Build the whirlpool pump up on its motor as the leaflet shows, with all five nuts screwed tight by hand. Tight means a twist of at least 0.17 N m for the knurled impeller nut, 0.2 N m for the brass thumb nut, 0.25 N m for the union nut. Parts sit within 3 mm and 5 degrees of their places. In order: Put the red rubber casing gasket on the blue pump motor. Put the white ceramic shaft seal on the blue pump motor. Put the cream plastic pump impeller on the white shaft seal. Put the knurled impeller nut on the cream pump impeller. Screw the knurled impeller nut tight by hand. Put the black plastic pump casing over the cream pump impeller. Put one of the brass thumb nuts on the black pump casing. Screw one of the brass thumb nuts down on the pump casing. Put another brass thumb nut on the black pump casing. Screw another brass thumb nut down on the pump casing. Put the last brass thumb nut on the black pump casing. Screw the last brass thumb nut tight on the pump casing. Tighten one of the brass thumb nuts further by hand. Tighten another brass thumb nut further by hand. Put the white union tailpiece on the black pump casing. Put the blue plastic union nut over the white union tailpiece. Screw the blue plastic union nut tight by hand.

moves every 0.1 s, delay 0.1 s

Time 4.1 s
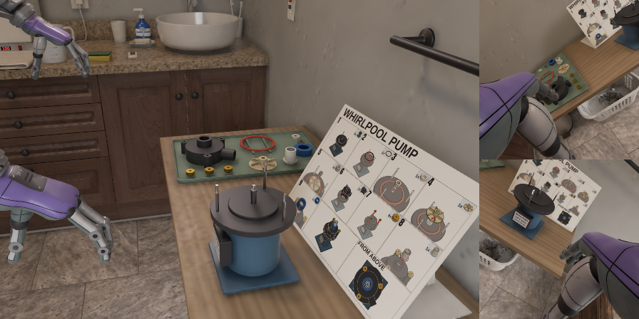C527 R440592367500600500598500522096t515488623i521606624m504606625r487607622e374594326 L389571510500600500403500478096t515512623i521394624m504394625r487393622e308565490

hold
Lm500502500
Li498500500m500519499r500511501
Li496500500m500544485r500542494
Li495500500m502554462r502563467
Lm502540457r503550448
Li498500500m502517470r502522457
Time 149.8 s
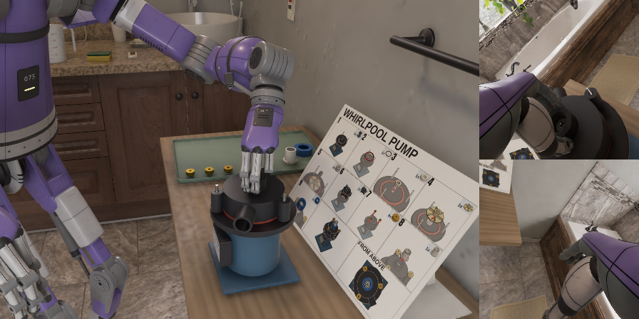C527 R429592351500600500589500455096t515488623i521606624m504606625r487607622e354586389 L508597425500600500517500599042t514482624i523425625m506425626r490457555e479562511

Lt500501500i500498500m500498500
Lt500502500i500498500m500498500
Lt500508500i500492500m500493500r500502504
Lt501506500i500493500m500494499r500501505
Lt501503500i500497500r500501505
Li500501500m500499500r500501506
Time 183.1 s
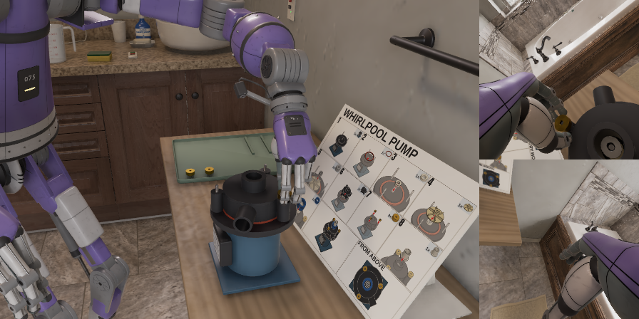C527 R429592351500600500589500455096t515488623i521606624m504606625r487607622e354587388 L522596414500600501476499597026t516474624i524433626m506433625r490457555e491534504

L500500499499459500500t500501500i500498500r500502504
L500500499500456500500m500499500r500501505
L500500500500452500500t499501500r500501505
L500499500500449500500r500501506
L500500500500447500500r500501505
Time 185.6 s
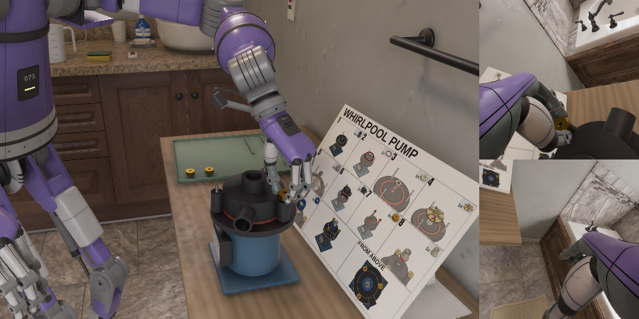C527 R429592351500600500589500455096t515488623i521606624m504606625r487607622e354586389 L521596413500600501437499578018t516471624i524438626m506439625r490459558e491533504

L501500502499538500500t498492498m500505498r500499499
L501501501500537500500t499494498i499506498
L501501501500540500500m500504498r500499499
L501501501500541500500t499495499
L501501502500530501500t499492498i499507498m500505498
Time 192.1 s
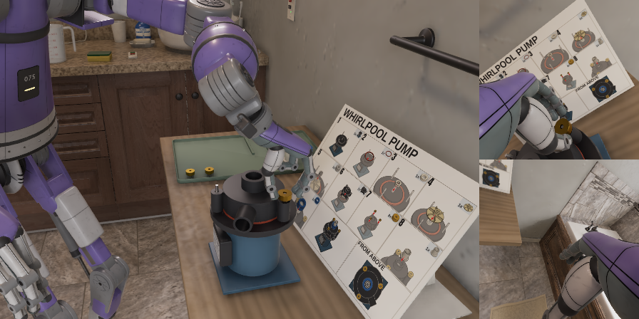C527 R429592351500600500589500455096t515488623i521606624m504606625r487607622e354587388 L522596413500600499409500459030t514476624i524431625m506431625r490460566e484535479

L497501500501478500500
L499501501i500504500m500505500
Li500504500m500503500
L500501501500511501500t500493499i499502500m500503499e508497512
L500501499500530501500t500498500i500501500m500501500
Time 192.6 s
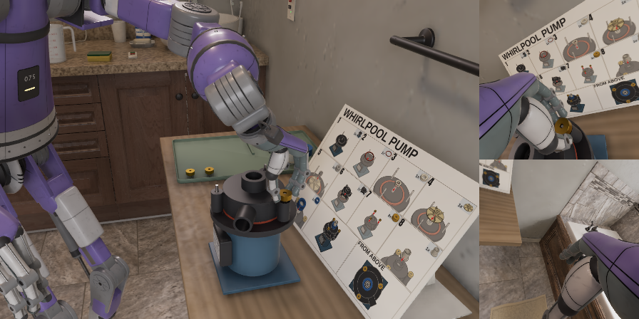C527 R429592351500600500589500455096t515488623i521606624m504606625r487607622e354587388 L522596414500600500424500435024t515476624i524437625m506437625r490460566e478537468

L500500500500546500500i500501500
L500500501500551500500t500491498i500504499m500505498r500500499e524493550
L500500500500552500500t501480494i499509497m499510495r500500497
L500500499500551500500t502475492i498512496m499512495
L500500499500552501500t501478493i498511496m499509496r500500497e511493542
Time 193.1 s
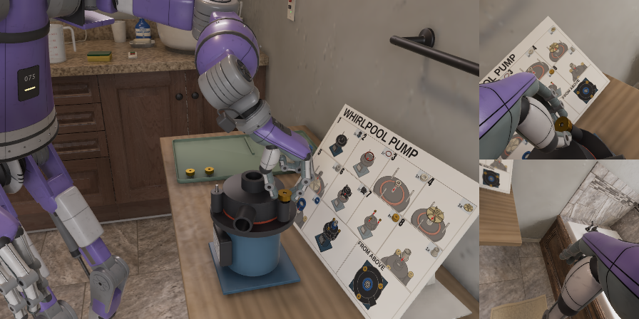C527 R429592351500600500589500455096t515488623i521606624m504606625r487607622e354587389 L522597413500600501401500510018t516472624i524438625m506440624r490460564e488534488

L499500500499552501500i498512496r500500497
L499500500499549501500t501481494i498511497m500508497
L499500500499545501500t500483495i499511497r500500497e503490518
L499500500500541501500t500486496i499509497m500507497
L499500500499538500500t500489497i499508498m500507498r500499497
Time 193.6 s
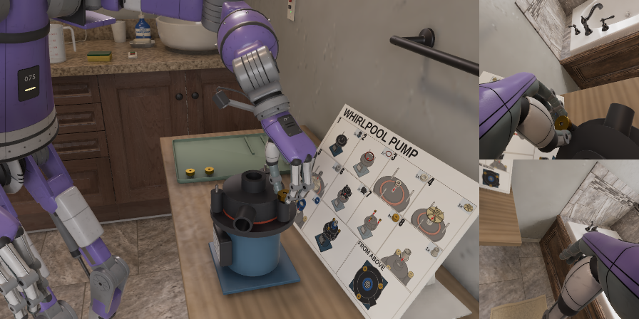C527 R429592351500600500589500455096t515488623i521606624m504606625r487607622e354587388 L522597413500600500442500581017t516471624i524437625m506440625r490459559e491530504

L499500500499537500500t500490498m500506498
L499500501500537500500t500491498
L499501500500539501500t499492498r500499499
L500501501500541501500t499494498i499506498m500505498
L499501501500533501500t499494498r499499499
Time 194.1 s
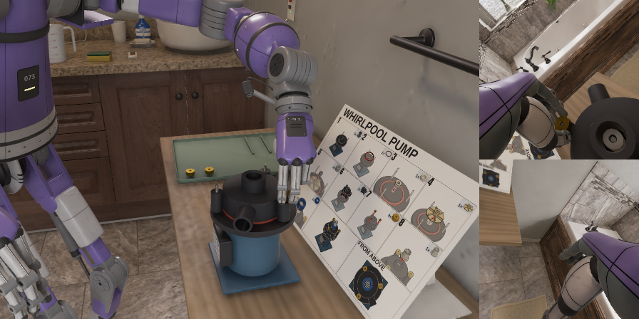C527 R429592351500600500589500455096t515488623i521606624m504606625r487607622e354586389 L522597413501600500505500600018t515471624i524437626m506439625r490458557e490534501

L499501501500518501500t499495498
Lt500493498i499507498
Lt500490498i499508498m500506498
Lt501487497i499509497m500507497
Lt500494499i500505499m500504499
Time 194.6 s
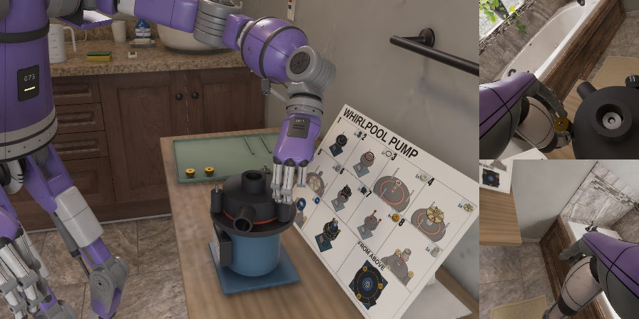C527 R429592351500600500589500455096t515488623i521606624m504606625r487607622e354586389 L522597413500600499528501596018t515471624i523437625m506439625r489457556e488537493

Lt500501500i500499500m500501500
L500500502501490500500t500502500m500499500
L500501502501474500500t500502500i499498500m500498500
L500500501500462500500t500502500i500498500m500498500
L500500501499461500500t500503500i500498500m500498500
L500500500499463500500t500501500i500498500m500499499
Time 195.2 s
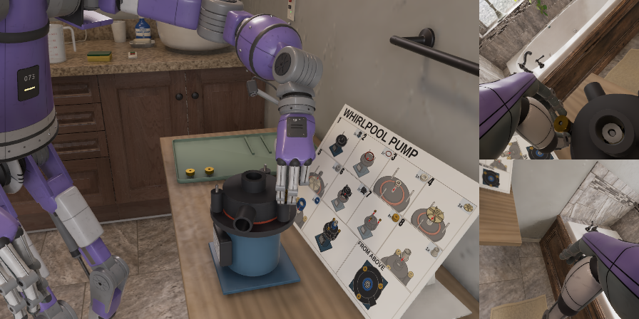C527 R429592351500600500589500455096t515488623i521606624m504606625r487607622e354586389 L522597413501600501498499600024t515474624i523434626m506435626r489457556e490535501

L500500499500463501500
L499500499500462501500t500499500
L499499500499460500500i500499500m500497500r500502504
L500499500499457499500r501502506
L501500499500452500500t500501500m500497500r501502506
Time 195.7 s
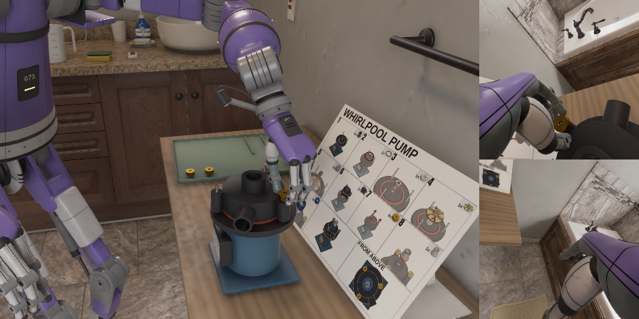C527 R429592351500600500589500455096t515488623i521606624m504606625r487607622e354586389 L521597414500600500437500578027t515474624i523432626m506434625r489458557e491530504

L500500498500449500500r500501505e494505466
L500500499500449500500r500500504
L500500500501447500500
L500501501501448500500e484507452
L499500500501447500500r500500501
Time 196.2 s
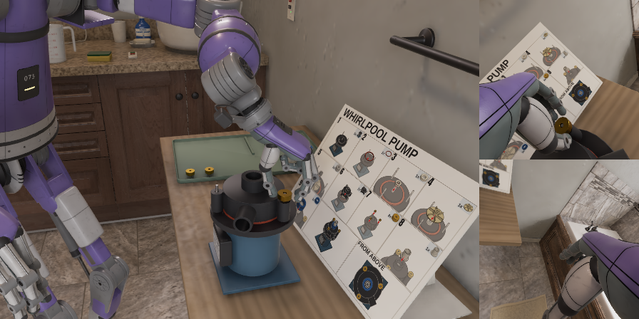C527 R429592351500600500589500455096t515488623i521606624m504606625r487607622e354586389 L522597413500600499400500502029t514475624i523431626m506431625r490460565e488534489

L499500500501447500500t501501500i500502499
L498500500501460501500i500506499m500505500
L497501501501481501500i500505500
L499500501m500505500
Lt500496500i500499500m500501500
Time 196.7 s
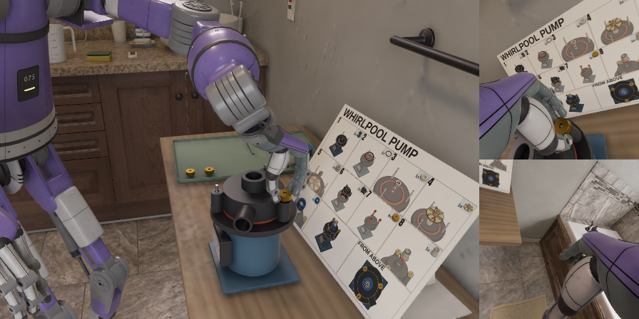C527 R429592351500600500589500455096t515488623i521606624m504606625r487607622e354587388 L522596413500600499424500435026t515476624i523436625m506435625r490460566e478536468

L500500500500513500500t501487497i500504498m500504498r500500498
L500501499500533500500t500496500i500502500m500502500r500500501e521495534
L501501501500547500500t500494499i500504499m500503499r500500499
L500500501500552500500t501484496i499508498m500508497r500500497
L500501501500552500500t501474491i498512496m500511495r500500497e519493549
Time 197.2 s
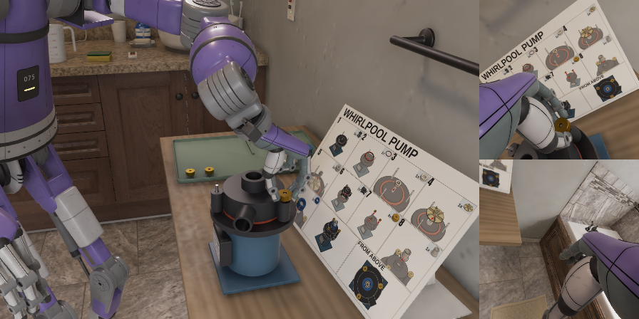C527 R429592351500600500589500455096t515488623i521606624m504606625r487607622e354587388 L522596413500600500406500467020t516473624i524438625m506438625r490460566e484535478

L500500501500553500500t501476492i498511497r500500497
L500500501500553501500t500477492i498512496m500511496r500500497
L500501501500552501500t500479493i498511496m499510496e507493536
L500501501499549500500t499482495i498510497m499509497r500500497
L500501501499546500500t499485495i499509497m500508497r500499497e503490518
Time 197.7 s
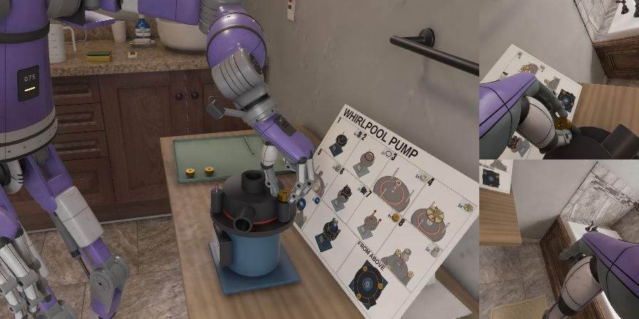C527 R429592351500600500589500455096t515488623i521606624m504606625r487607622e354587388 L522597413500600501416500554017t517470624i524439625m506439625r490460560e491531500

L500501501500542501500t498489497i499507498m500507498
L501501501500538500500t498490497i499507498m500506498r500499498
L501501501499537500500t498492498i499506499r500499498
L501501501499537500500
L501501501500539500500t499492498m500505498r500499499e494522483
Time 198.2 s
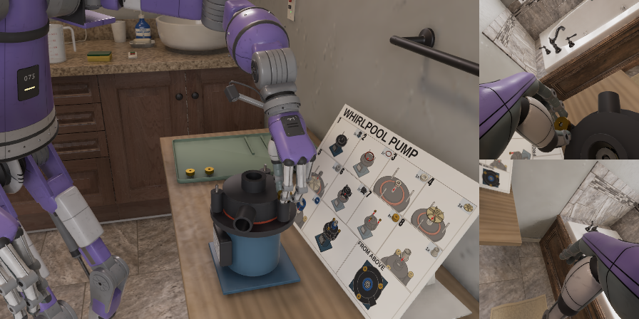C527 R429592351500600500589500455096t515488623i521606624m504606625r487607622e354586389 L521597413500600500473500596018t516471624i524438625m506438625r490458557e491530504

L501501501501540500500t499493498
L500501501500532501500i498505498
Lt498494498
L501501502500504500500m500504498
Lt498492498m500505498
